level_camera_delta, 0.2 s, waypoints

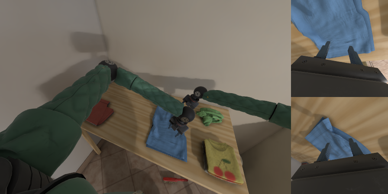R 326 653 594, -30 94 13, 65 31 -69, 57. L 189 644 372, -16 98 8, 56 15 -82, 58. Base. Camera 1553, 0 66 75, 100 0 0

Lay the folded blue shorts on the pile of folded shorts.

R501501486494515498500 L477500522496514496500
